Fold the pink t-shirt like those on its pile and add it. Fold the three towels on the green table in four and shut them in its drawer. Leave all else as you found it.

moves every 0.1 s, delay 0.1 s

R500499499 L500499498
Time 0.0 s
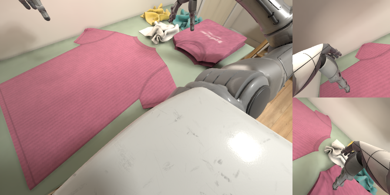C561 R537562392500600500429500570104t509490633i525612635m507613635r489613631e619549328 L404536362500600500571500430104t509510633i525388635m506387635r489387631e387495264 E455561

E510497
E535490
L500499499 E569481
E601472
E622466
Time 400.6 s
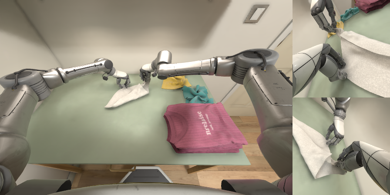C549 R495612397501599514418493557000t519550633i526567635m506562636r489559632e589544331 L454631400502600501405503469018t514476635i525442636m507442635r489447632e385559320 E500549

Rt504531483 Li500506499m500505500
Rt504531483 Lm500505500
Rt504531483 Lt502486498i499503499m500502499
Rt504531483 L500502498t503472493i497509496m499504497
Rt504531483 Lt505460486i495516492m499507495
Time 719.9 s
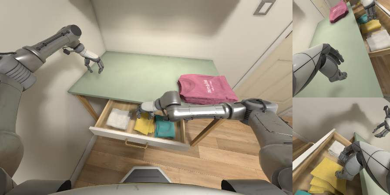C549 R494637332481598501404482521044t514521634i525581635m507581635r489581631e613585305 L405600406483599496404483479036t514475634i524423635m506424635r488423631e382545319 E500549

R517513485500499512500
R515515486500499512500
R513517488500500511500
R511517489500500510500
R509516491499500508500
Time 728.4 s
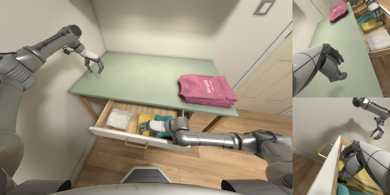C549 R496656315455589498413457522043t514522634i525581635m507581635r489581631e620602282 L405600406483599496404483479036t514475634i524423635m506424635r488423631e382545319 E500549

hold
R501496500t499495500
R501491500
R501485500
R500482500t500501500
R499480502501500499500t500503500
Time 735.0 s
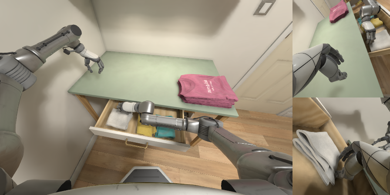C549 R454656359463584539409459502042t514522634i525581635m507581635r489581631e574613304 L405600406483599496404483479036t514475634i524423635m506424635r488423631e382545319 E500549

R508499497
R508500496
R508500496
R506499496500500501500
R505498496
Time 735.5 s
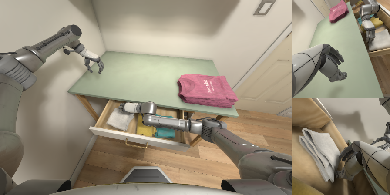C549 R458657358462584539409458502044t514521634i525581635m507581635r489581631e578614302 L405600406483599496404483479036t514475634i524423635m506424635r488423631e382545319 E500549

R504498496t500499500
R504499497
Rt500501500
hold
hold
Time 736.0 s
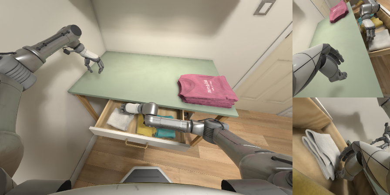C549 R459656357462584539409458502043t514521634i525581635m507581635r489581631e579614301 L405600406483599496404483479036t514475634i524423635m506424635r488423631e382545319 E500549

R500494499
R500489499
R500484498
R501482496
R501479494499500500500
R502479493498501500500
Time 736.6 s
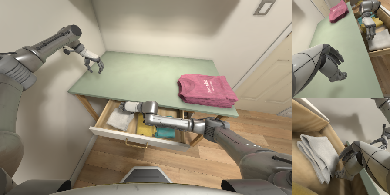C549 R459650356462584539409458502043t514521634i525581635m507581635r489581631e581612303 L405600406483599496404483479036t514475634i524423635m506424635r488423631e382545319 E500549

R503481492498501501500
R504483491
R504487492499501501500
R503491494
hold
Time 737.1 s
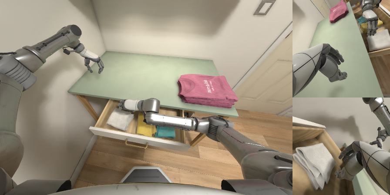C549 R460642352462585537410457505043t514521634i525581635m507581635r489581631e584611302 L405600406483599496404483479036t514475634i524423635m506424635r488423631e382545319 E500549

R501498499
hold
hold
hold
Re503487511
Re505477519
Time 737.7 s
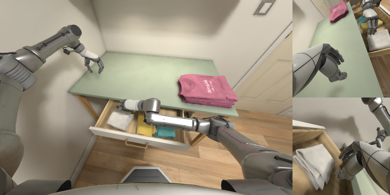C549 R460641352462585537410457505043t514521634i525581635m507581635r489581631e584611302 L405600406483599496404483479036t514475634i524423635m506424635r488423631e382545319 E500549

Re505474522
Re503475521
Re502476519
R503495498498500501500t500503500i500497500m500496500r500497500
R506490498496502502500t500504500i500498500m500499500r500496500e506489506
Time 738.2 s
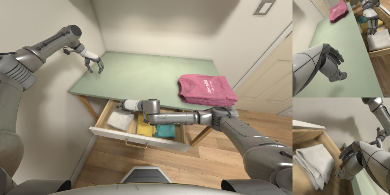C549 R460641352462585537410457505043t514521634i525581635m507581635r489581631e587598312 L405600406483599496404483479036t514475634i524423635m506424635r488423631e382545319 E500549

R510484497495505503500t501515498i499492499m500496499e511493500
R515478496493507504500t500501500i500499500m500498500
R518475494491509506500t500507498i500496499m500496499
R520474493490510507500t499494501i500502501m500499501
R520476493489510506500
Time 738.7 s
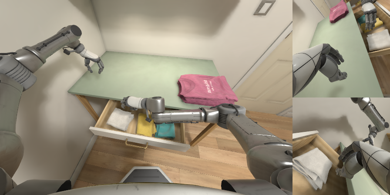C549 R466633350460586531414453519031t515529633i525576635m507576635r489577631e593596311 L405600406483599496404483479036t514475634i524423635m506424635r488423631e382545319 E500549

R521478492489510506500m500501500
R521480490492511506500
R521483489497513506500
R522485487502515506500
R523486486504515505500
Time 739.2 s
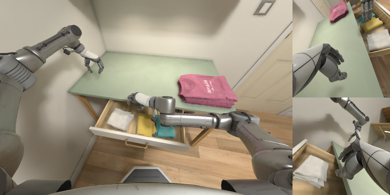C549 R478621345456585528428448545035t514525634i524577636m507577635r489577631e603604297 L405600406483599496404483479036t514475634i524423635m506424635r488423631e382545319 E500549

R522487484505515505500
R521489484505516505500
R519492482505516504500e495530460
R516495481505516504500
R512498478506515504500
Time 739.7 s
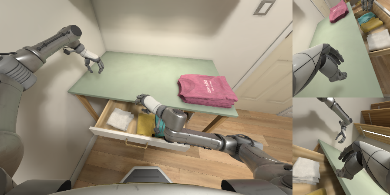C549 R489615338459578546447438558035t514525634i524577636m507577635r489577631e603620276 L405600406483599496404483479036t514475634i524423635m506424635r488423631e382545319 E500549

R510501475507515504500
R509504471507515503500
R508506468508515503500e478524439
R506507466508515503500e479519437
R504509464508515503500e479513436
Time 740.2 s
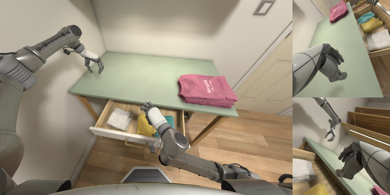C548 R494615327467570563467429562035t514525634i524577636m507577635r489577631e595632251 L405600406483599496404483479036t514475634i524423635m506424635r488423631e382545320 E500549

R502510464507514503500e480508439
R500511464507514503500e481504447
R496513463507514502500e479503455
R491515460507515501500e476502460
R485518457506515500500e471501465
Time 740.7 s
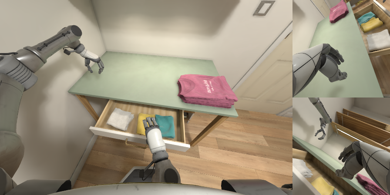C548 R496620307485559579489419558035t514525634i524577636m507577635r489577631e582636217 L405600406483599496404483479036t514475634i524423635m506424635r488423631e382545320 E500549

R479520458505514500500
R477522465505514500500
R478524475505514500500e462505494
R479527485504511500500
R481531494501508500500
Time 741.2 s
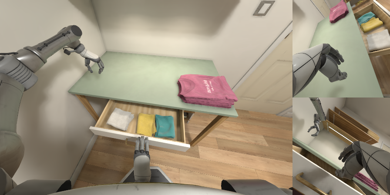C548 R487631291506550586504413550035t514525634i524577636m507577635r489577631e565638210 L405600407483599496404483479036t514475634i524423635m506424635r488423631e382545320 E500549

R484533498499506499500
R486533499499504499500
R489528499500503500500
R493522500499502500500
R496514500499501500500
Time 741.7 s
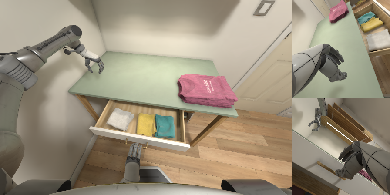C548 R480648290514549586508413548035t514525634i524577636m507577635r489577631e554639211 L405600406483599496404483479036t514475634i524423635m506424635r488423631e382545320 E500549

hold
hold
hold
R501502502
R501504505
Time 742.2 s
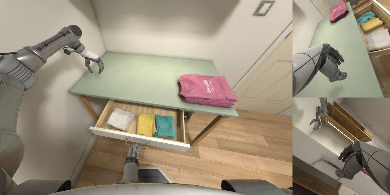C548 R479650290515550586508413549035t514525634i524577636m507577635r489577631e553639212 L405600406483599496404483479036t514475634i524423635m506424635r488423631e382545320 E500549

R501506508
R502506510
R503506512
R503505514
R503503515
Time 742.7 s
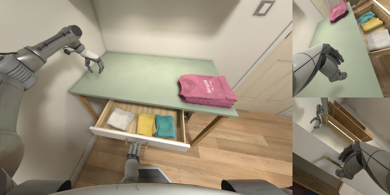C548 R480653295515550586508413549035t514525634i524577636m507577635r489577631e553639215 L405600406483599496404483479036t514475634i524423635m506424635r488423631e382545320 E500549

R503501515
R504500515
R504500516i501502500
R504500517
R504500517
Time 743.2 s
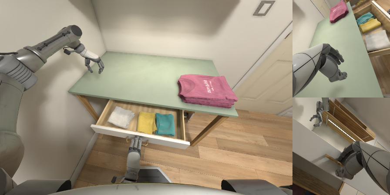C548 R481654304515549586508413549034t514525634i524575635m507576635r489577631e554641221 L405600406483599496404483479036t514475634i524423635m506424635r488423631e382545320 E500549

R504500517
R504500517i501503501m500501501
R504499517
R504499517i501503501
R504499516i500504501
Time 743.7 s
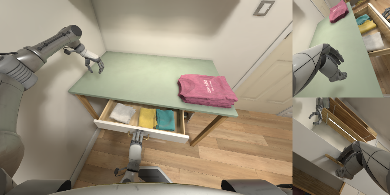C548 R483654312515550586508413549034t514525634i525575635m507576635r489577631e554641226 L405600406483599496404483479036t514475634i524423635m506424635r488423631e382545320 E500549

R504499516
R504499516
R504500517
R504499517i501505500
R504499517
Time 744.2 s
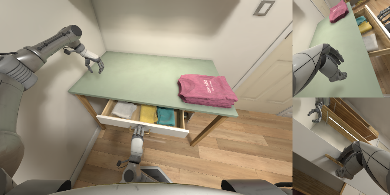C548 R484654320515550586508413549035t514525634i525575636m507577635r489577631e554642230 L405600406483599496404483479036t514475634i524423635m506424635r488423631e382545320 E500549

R504499516
R504499516i500505501
R504499516
R504499516
R504499517
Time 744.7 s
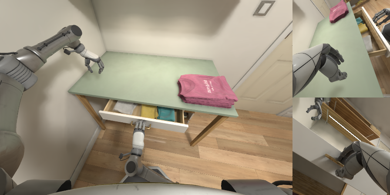C548 R486654329515550586508413549035t514525634i525576635m507577636r489577631e554642236 L405600406483599496404483479036t514475634i524423635m506424635r488423631e382545320 E500549

R504499517
R504499516
R504499516
R504499516
R504499516i501505501
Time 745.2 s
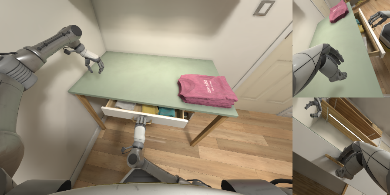C548 R487654338515550586508413549035t514525634i525576635m507577636r489577631e554642242 L405600406483599496404483479036t514475634i524423635m506424635r488423631e382545320 E500549

R504499516
R504499517
R504500517
R504499517
R504499516
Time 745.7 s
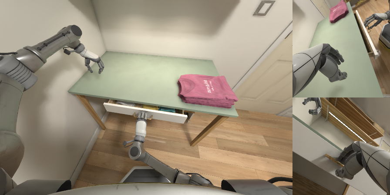C548 R489654347515550586508413549036t514525634i525577636m507577636r489577631e554641248 L405600406483599496404483479036t514475634i524423635m506424635r488423631e382545320 E500549

R504499515
R503499514
R503499513
R502499510
R502499507
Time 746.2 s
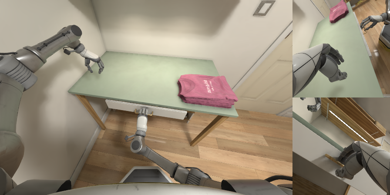C548 R490654354515550586508413549036t514525634i525577636m507577636r489577631e554640253 L405600406483599496404483479036t514475634i524423635m506424635r488423631e382545320 E500549

hold
hold
hold
R501500501
R501500502
R502500503
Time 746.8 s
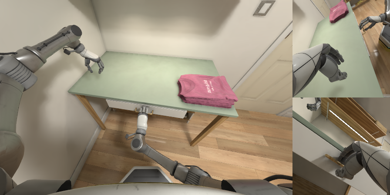C548 R490654356515550586508413549036t514525634i525577636m507577636r489577631e554640254 L405600406483599496404483479036t514475634i524423635m506424635r488423631e382545320 E500549

R502499504i500504500
R502500505
R502500505
R502500505
R502500505i500503501
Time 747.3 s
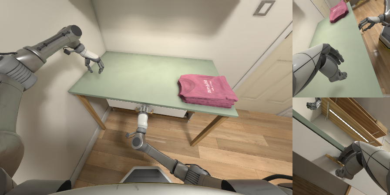C548 R491655358515550586508413549036t514525634i525578635m507577636r489577631e554640255 L405600406483599496404483479036t514475634i524423635m506424635r488423631e382545320 E500549

R502500505
R502500505i501502501
R502500505
R502500504
R502500504m500502500
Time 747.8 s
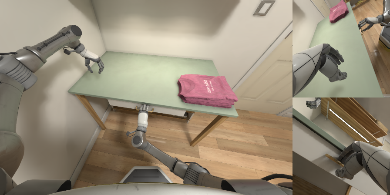C548 R491655360515549586508413548035t514525634i525577636m507575635r489577631e553640257 L405600406483599496404483479036t514475634i524423635m506424635r488423631e382545320 E500549

R502500505i500502500
Rm500504500
Rm500505501
Rm500507502
Ri501502501
Rm500508502
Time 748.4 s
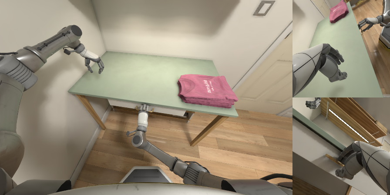C548 R491655361515548586508412547034t514525634i525577635m506573634r489577631e553640258 L405600406483599496404483479036t514475634i524423635m506424635r488423631e382545320 E500549

R502501502500500500500m500508502
R502501500502500500500m500509502
R501501499504500499500m500509502
R501500497507500499500i500501500
R501500498511500498500
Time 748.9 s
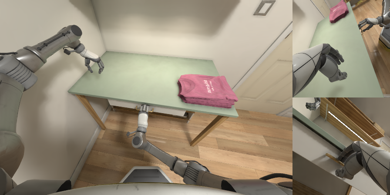C549 R491655360516543589507410543037t514525634i526578636m506578636r489577631e554639258 L405600406483599496404483479036t514475634i524423635m506424635r488423631e382545319 E500549

R501501500513500498500i499499499m500503500
R500502502511500498500
R501501503507500499500i500499500m500500499
R502500503504500499500m500497499
R502500503m500496499
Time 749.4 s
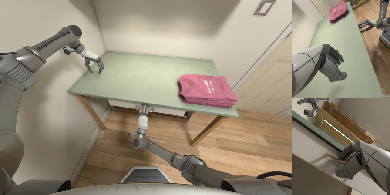C549 R491655361517526595505403526038t514525634i525577636m506581636r489577631e552638264 L405600406483599496404483479036t514475634i524423635m506424635r488423631e382545319 E500549

R501499503m500496500
R501499503
R501500502
hold
hold
R501499496499500500500
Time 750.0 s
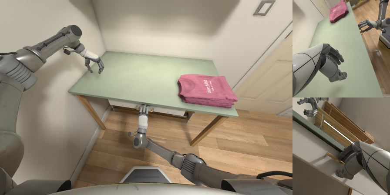C548 R491655363517525595504403525035t514525634i525576636m506577635r489577631e552637266 L405600406483599496404483479036t514475634i524423635m506424635r488423631e382545320 E500549

R500498491
R498497484498500501500
R497497479
R497497478499500500500
R497498480499500500500
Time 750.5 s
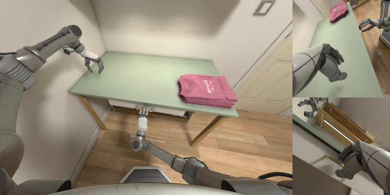C549 R490655356517528595505404527036t514525634i525577636m506577635r489577631e553639259 L405600406483599496404483479036t514475634i524423635m506424635r488423631e382545319 E500549

R498498485499500500500
R499498489
hold
hold
hold
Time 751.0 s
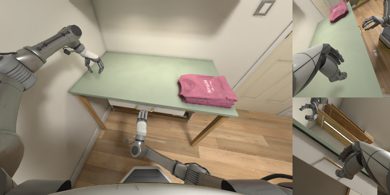C548 R489654350517529594505404528036t514525634i525577636m506577635r489577631e554640256 L405600406483599496404483479036t514475634i524423635m506424635r488423631e382545320 E500549

R500498496499500501500t500497500i500503500m500503500r500503500 Lt499504500i500496500m500495500r500496500
R499497492t499494500i500506500m500507500r500507500 Lt499507500i500493500m500492500r500493500
R499497488498500500500t498491500i500509500m500510500r500510500 Lt498510500i500490500m500489500r500490500
R499496486498500500500t498489500i500511500m500511500r500511500 Lt498511500i500489501m500489501r500489500
R499496484497500501500t498489500i500511500m500511500r500511500 Lt498511499i500489500m500489500r500489500
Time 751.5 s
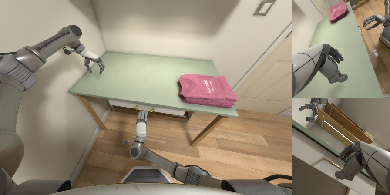C548 R489653346516532593505405531054t513516634i525586636m506586636r488587631e555640253 L405600406483599496404483479056t513485634i524413635m507412635r488412631e382545320 E500549

R498496483497500501500t498488500i500511500m500511500r500511500 Lt498511500i500489500m500489500r500489500
R498496483497500500500t498489500i500511500m500511500r500511500 Lt498511500i500490500m500490500r500490500
R499496483498500500500t499492500
R499495483498500501500
R498495483497500501500
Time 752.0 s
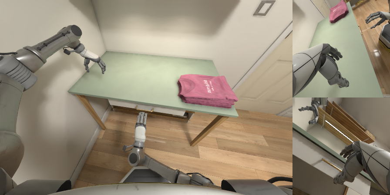C548 R487652337516537592506407536083t511502634i525600636m507600636r488601631e556641245 L405600406483599496404483479084t510499634i525399636m507399636r488399631e382545320 E500549

R498495483497500501500
R499495483497500501500
R499494483498500501500
R499494483498500500500
R499494483497500500500
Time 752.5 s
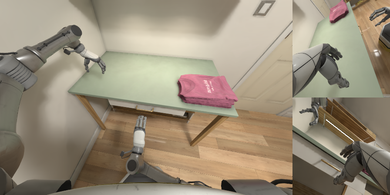C548 R486649328515542589507409541083t510501634i525601636m507601636r488601631e556642237 L405600406483599496404483479084t510500634i525399636m507399636r488399631e382545320 E500549

R499495483497501500500
R499495485498501501500
R499495487498500501500
R500496490
R500498492499500500500
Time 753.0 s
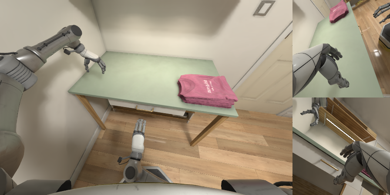C548 R486647321515546587508411546083t510501634i525601636m507601636r488601631e556642231 L405600406483599496404483479084t510500634i525399636m507399636r488399631e382545320 E500549

hold
R501499498
hold
hold
hold
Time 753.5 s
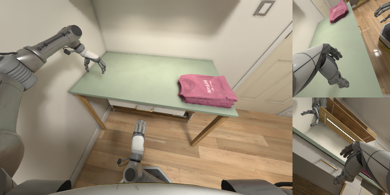C548 R486647320515547587508412546083t510501634i525601636m507601636r488601631e556642230 L405600406483599496404483479084t510500634i525399636m507399636r488399631e382545320 E500549

hold
hold
hold
hold
hold
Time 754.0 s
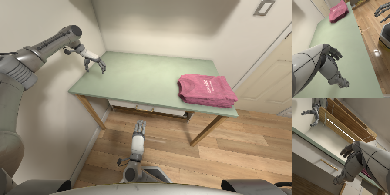C548 R486647320515547587508412546083t510501634i525601636m507601636r488601631e556642230 L405600406483599496404483479084t510500634i525399636m507399636r488399631e382545320 E500549

done
